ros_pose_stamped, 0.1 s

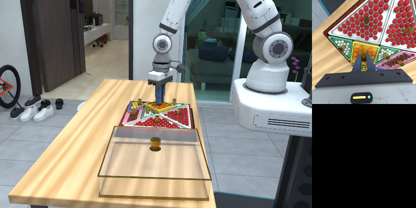R 458 60 70, 0 0 -100, 39 92 0, 14. Camera 313 1089 460, 14 -92 -36, -99 -17 3
pose: {position: {x: 0.4584, y: 0.0597, z: 0.0696}, orientation: {x: 0.197, y: 0.980, z: 0.001, w: 0.002}}
gripper: {position: 0.0139}

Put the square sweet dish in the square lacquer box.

pose: {position: {x: 0.4583, y: 0.0598, z: 0.0608}, orientation: {x: 0.197, y: 0.980, z: 0.001, w: 0.002}}
gripper: {position: 0.0000}
